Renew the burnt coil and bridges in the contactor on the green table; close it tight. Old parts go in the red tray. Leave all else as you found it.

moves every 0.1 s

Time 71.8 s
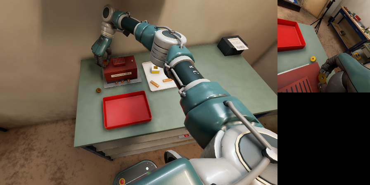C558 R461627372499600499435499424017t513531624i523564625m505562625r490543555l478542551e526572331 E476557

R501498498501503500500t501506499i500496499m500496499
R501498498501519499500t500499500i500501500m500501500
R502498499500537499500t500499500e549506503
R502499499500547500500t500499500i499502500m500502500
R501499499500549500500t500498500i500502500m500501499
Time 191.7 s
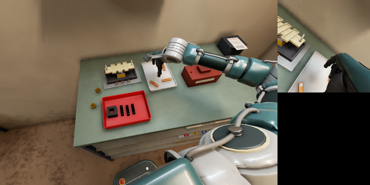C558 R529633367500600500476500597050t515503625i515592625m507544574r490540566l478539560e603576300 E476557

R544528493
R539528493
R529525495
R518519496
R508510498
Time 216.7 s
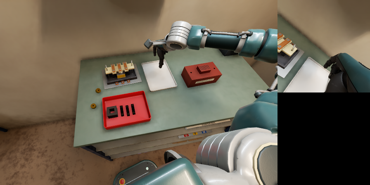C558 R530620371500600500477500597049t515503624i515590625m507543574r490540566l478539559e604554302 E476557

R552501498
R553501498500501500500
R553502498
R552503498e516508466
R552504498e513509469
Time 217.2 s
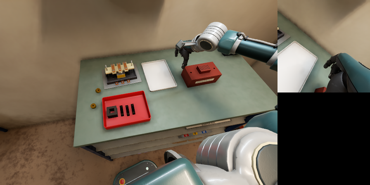C558 R558620370500600500477500597049t515503624i515590625m507543574r490540566l478539559e616558283 E476557

R552504498e511509470
R552504498
R550506498
R547508498
R536508498
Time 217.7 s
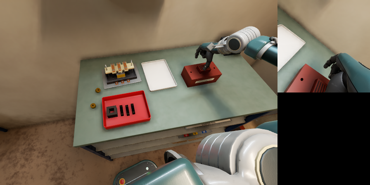C558 R586624370500600499477500597049t515503624i515590625m507543574r490540566l478539559e620560271 E476557

R523508498
R510505499
R503501499500501500500
hold
hold
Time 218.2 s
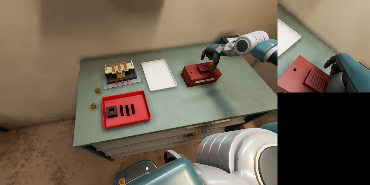C558 R592626369500600499478500598049t515503624i515590625m507543574r490540566l478539559e620561269 E476557

hold
hold
R498500499
hold
R498499499
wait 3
Rt500499500i501503500m499500504
Rt500494500i503508500m498504521
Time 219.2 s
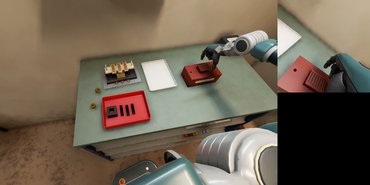C558 R592626370500600499478501598049t515503624i515590625m506543575r490540566l478539559e620561269 E476557

Rt500489500i506513500m498527543
Rt500487499i506510500m500552545
Rt500490498i504507499m501552529
Ri503503499m501540508
Rm501519500
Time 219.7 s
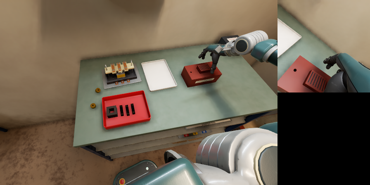C558 R592626370500600499478501598096t515488623i522604625m506598626r490540566l478539559e620561269 E476557

hold
hold
hold
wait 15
R499500497501501499500t500510502i500497500m500495500
R498501495t500516502i500491500m500490500
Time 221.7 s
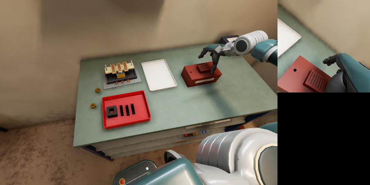C558 R592626369500600500479500598096t515489623i523602626m506605625r490540566l478539559e620561269 E476557

Ri500490500m500488500
R499500498t499505500m500488500
Rt499503500i500500499m500495500
Rm500499500
R499501499500501500500t500509500i500497500m500498500r500500499
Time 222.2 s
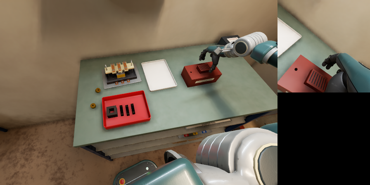C558 R592627369500600500479500598075t515502625i523593626m506591625r490540566l478539559e620561268 E476557

R499508499t500504500i500495500m500495500r500500501
R499515499t500508500i500490500m500489500
R499517499t500510500i500489500m500488500r500500501
R499513499i500488500m500488500
R499507498t500509500i500488500m500488500
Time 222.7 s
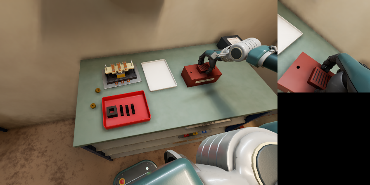C558 R592633369500600500480500598049t515515625i523580626m506579625r490540567l478539559e620560270 E476557

R499502498t500509500i500488500m500488500
Rt500506500i500495500m500498500
Rt501508498i500497499m500496498r500500499
Rt502525493i499490497m500489495r500500497l501500498
Rt504539486i498481495m499481493
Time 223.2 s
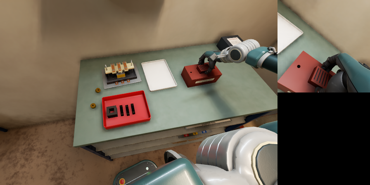C558 R592634369500600500480500598039t515519624i524573625m506573625r490540565l479539558e620560270 E476557

Rt504541484i498480494m499480492r500500497l501500497
R498497499t504541484i498478494m499478492r500500497e500503499
R496488499r500500497l500500498e500504499
R491477499r500500497l500500498e501502496
R477469499r500500497l500500498e500500500
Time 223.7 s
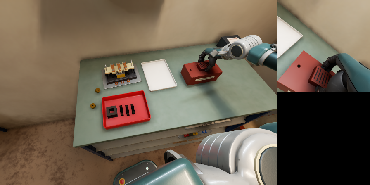C558 R589628369500600500480500598038t515520624i524573625m506573625r490540561l479539555e620561269 E476557

R463465500
R453467501r500501497l500501498
R449472502500499500500
R447476502
R447478501r499501499l500501498
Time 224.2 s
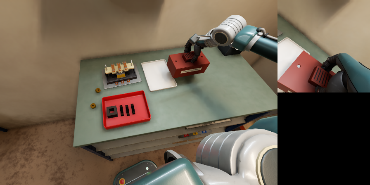C558 R564613370500600500479500598038t515520624i524573625m506573625r490541557l479540552e618559278 E476557

R447479500
R446480501499499501500
R445481501r500501499
R445483501500499500500
R445484500e475487535
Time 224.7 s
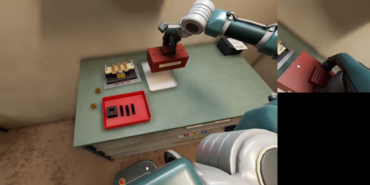C558 R536604372500600500478500598038t515520624i524573625m506573625r490542556l478541551e609554296 E476557

R445484500e472484535
R445485501e468484535
R444487501e465487534
R444489501500499500500e462488532
R444490501e458487530
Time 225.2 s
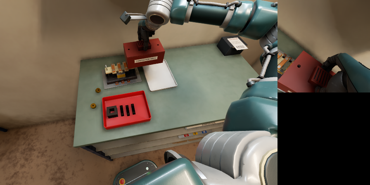C558 R509598373500600500477500597038t515520624i524573625m506573625r490542556l478541551e591546315 E476557

R444492501e457488527
R444495500e454492525
R447501500e456496521
R452506500501499500500e458498517
R468513500
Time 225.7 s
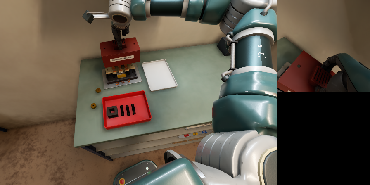C558 R480599375501600500476500597038t515520624i524573625m506573625r490542556l478541551e567542327 E476557

R484516499
R495510498500500501500
hold
R500498499
hold
hold
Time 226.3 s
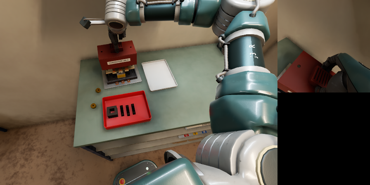C558 R477603375500600500476500597038t515520624i524573625m506573625r490542556l478541551e563544329 E476557

R500502497
R501506496500499500500
R501511497
R500515498
R499519498
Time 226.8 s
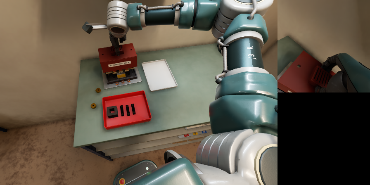C558 R478607374500600500475500597038t515520624i524573625m506573625r490542556l478541551e564546329 E476557

R499520498
R500520498
R500519499
R500517499e495507502
R499514498e497503501
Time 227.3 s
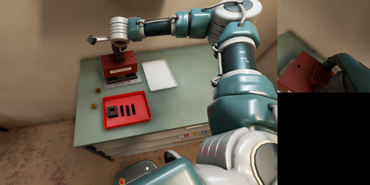C558 R478619374500600500476500597038t515520624i524573625m506573625r490542556l478541551e563551330 E476557

R499508498e497504501
Re500502500
hold
hold
hold
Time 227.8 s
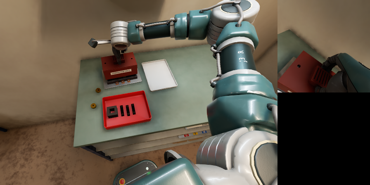C558 R478621374500600500475500597038t515520624i524573625m506573625r490542556l478541551e562551330 E476557

hold
hold
R500499498
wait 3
R499499498500500499500
R499500498
R499503499
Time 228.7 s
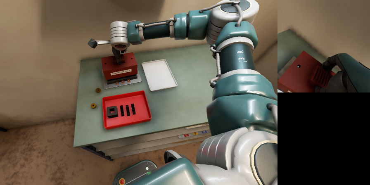C558 R478621374500600500475500597038t515520624i524573625m506573625r490542556l478541551e562551330 E476557

R500506499
R500505498
hold
hold
R499498499
R499499499
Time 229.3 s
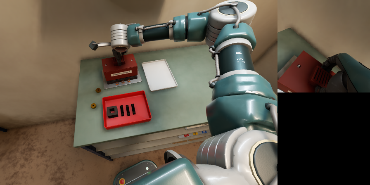C558 R478623374501600500475500597038t515520624i524573625m506573625r490542556l478541551e562553330 E476557

R499502499501500500500
R499506499
R499507498t503540484i497477493r500501499l500501500
R500506498500500501500
R500503499
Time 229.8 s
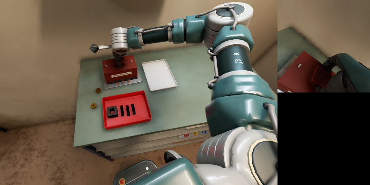C558 R478626374500600500475500597038t515520624i523573625m506573625r490543556l478542551e561554330 E476557

hold
hold
hold
R499499498t501522495i499488498m500488497
R500499498500500499500t500500501i500499500m500499500
Rt500499500i500501500m500501500
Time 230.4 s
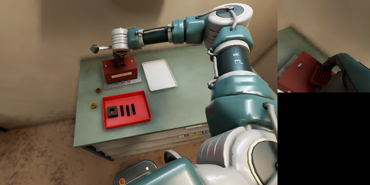C558 R478627374500600500475500597040t515518625i523573626m506573626r490543556l478542551e561555330 E476557

R500498499t500499500i500502500m500502500
R499490499t500500499i500502500m500502500
R499480498t500499500i500503500m500503500
R496474493t500492499i500508500m500508500r500499504l500498503
R492475485t500493500i501506500m500506500l500499503
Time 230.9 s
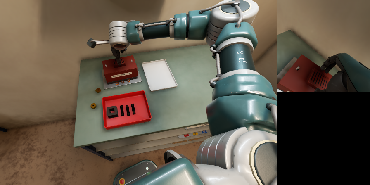C558 R477620373500600500476500597047t515515624i523578626m506578626r490542556l478542551e562552330 E476557

R484483474500501500500t500496500i501503500r500498507l500499503e490490502
R477494463r500499504l501499505e481493504
R473504458
R473511457t500501500r500500502l501499504
R473515457500501500500r500500502l501499503
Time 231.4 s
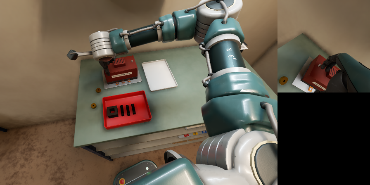C558 R464619354500600501477500597055t515512624i524581626m506582626r490541563l479540558e553550332 E476557

R474518458r500500502e466509504
R474521459500501500500r500500502l500500501
R475524460
R477527462499501500500
R478530464e465520497
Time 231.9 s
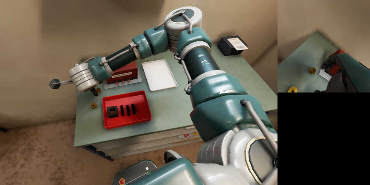C558 R453630335500600500478500598055t515512624i524581626m506582626r490541566l479539560e534558334 E476557

R480533468500501500500
R483533473
R489529482
R495522491
R499512496
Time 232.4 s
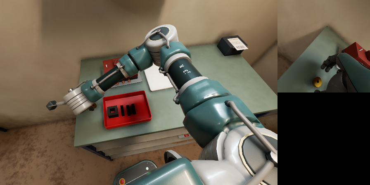C558 R446646324500600500479500598055t515512624i524581626m506582626r490541566l479539560e522569331 E476557

hold
hold
R499506499t500503500i500497500m500497500
R500512498t500505500i500495500m500495500e498504499
R501515497i500495500m500495500
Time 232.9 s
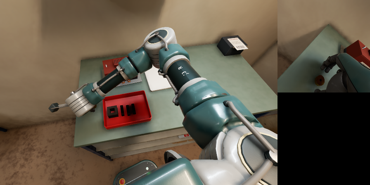C558 R445649324500600500479500598050t515514624i524579626m506579626r490541566l479539560e521571331 E476557

R500513498t501500500i500499500m500499500
R500508498t501510499i500495499m500495499r500500499l500500499
R500503498t500501500i500499500m500499500r500500501l501500500
Rt501508499i500495499m500496499r500499500
Rt502519497i499491499m500491498r500500498l500500498
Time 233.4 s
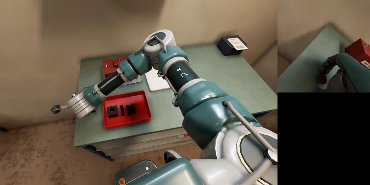C558 R445652324500600500479500598040t515519624i524573625m506574625r490540566l479539559e521573331 E476557

R500502499t502522495i499489498m500489497l500500497
R500499499t502519496i499490499m500490498r500500497
R500496498t501512497i499490499m500492499r500500497l501501497
R500496498i499490498r500500497
Rt500513496i499489497m500492498r500500497l501501498
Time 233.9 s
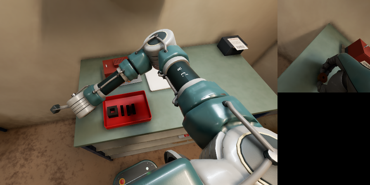C558 R446651323500600500479500598019t516531623i523566625m506565624r490540561l479540555e521572330 E476557

Rt501515495m500492497r500500497l500500498
Rt501516495l500500498
Ri499490498m500492498r500501497l500500498
hold
R500497499
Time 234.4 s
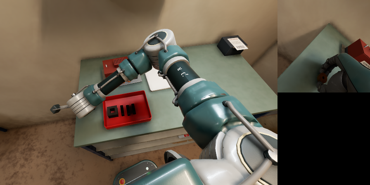C558 R446651324500600500479500598019t516531623i524565625m506564625r491541557l479540552e521572330 E476557

R500489499500499500500t501517495r499501499l500501499
R500479501500497500500
R502468508500488499500e517473507
R505461516500478499500m500492497r500501499l500501499e531462509
R508461524500466500500e548461508
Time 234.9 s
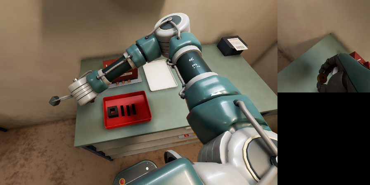C558 R447637329501600500457500590019t516531623i524565625m506564625r490542556l478542551e528562333 E476557

R510467529499459500500
R510474530500459500500e547471499
R508480527500461501500e533467496
R506485523500466501500e520469495
R505488520500472501500
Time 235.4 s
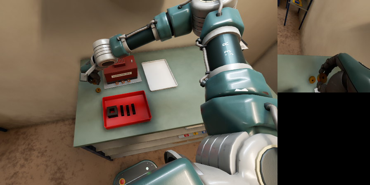C558 R452625343501600500409501542019t516531623i524565625m506564625r490542556l478542551e548544332 E476557

R505491517500476500500
R504491517500477500500t502517495i498490497r500501500e510507500
R504492517500476500500e513527502
R505494517500474500500e512539502
R506494518500472501500
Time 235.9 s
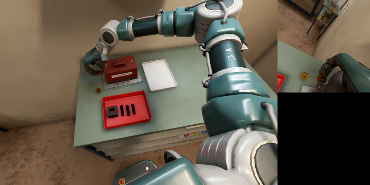C558 R455622353501600500400501499019t516531624i523565625m506564625r490543556l478542551e553550332 E476557

R506493519500470501500
R507492524501464500500e479542501
R509493528501458500500e462533502
R510498527500459500500
R506497523500464500500
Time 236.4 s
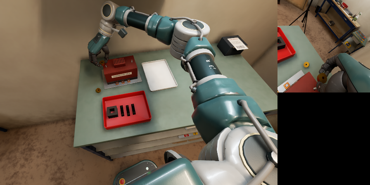C558 R459619367500600500422500437019t516531624i523565625m506564625r490543556l478542551e540565333 E476557

R504502513500476500500
R502505506501487500500
R502505501
hold
R500500498501500499500
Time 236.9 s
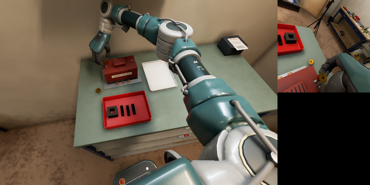C558 R461621370500600500434500425019t516531624i523565625m506564625r490543556l478542551e529566332 E476557

hold
hold
R502500499
R505501499
R504502499
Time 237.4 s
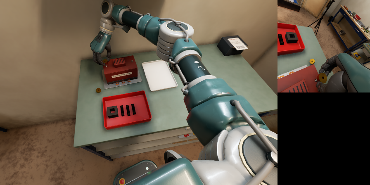C558 R462621370500600500434500425019t516531624i523565625m506564625r490543556l478542551e529566332 E476557

R501503498
hold
hold
R500499498
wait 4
R500500498
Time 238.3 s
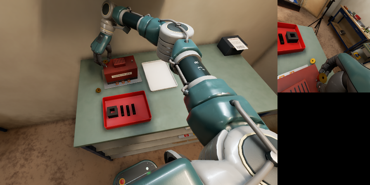C558 R462622370500600500434500425019t516531624i523565625m506564625r490543556l478542551e529567332 E476557

R500504498t503517494m499491496
R500507498
R500505498
hold
Rt500517494m500493498
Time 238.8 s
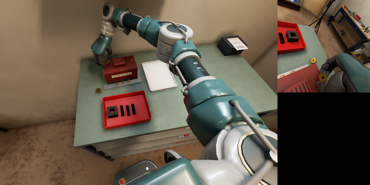C558 R462624370500600500434500425018t519531624i523565625m505563624r490543556l478542551e529568332 E476557

hold
hold
R500499498
R500497498t498516494
R499497498
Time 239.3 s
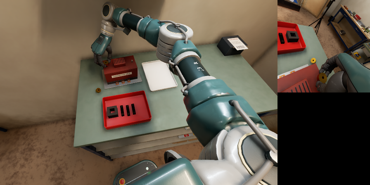C558 R462623370500600500434500425018t518531623i523565625m505563625r490543556l478542551e529568332 E476557

R498498498
R498502498
R499505498
R500504498
hold
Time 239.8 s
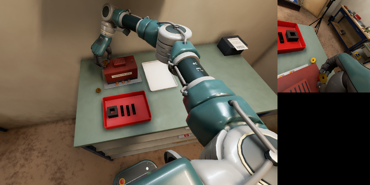C558 R462625370500600500434500425018t517531623i523565625m505564625r490543556l478542551e529568332 E476557

hold
hold
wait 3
R501500498
hold
hold
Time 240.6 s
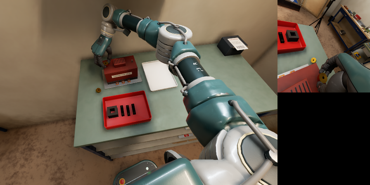C558 R462625370500600500434500425018t516531623i523565625m505564625r490543556l478542551e529568332 E476557

hold
R500502499t499512496i499491497m501493497
R500504499t499510497i499492497m501494497
R500504498t499509498i499493498
R500501498500503500500t500508498m500495498
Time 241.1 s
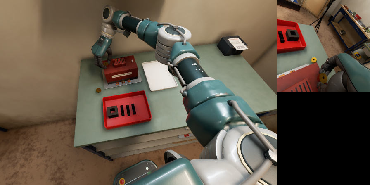C558 R462626370500600500434500425019t515531623i524565625m506565624r490543556l478542551e529569332 E476557

R501500499500521500500i499494499e527499503
R501500500500540499500m500496499
R501499499500548500500t501508498
R501500500500548500500t502507498e546489498
R500500500500546500500
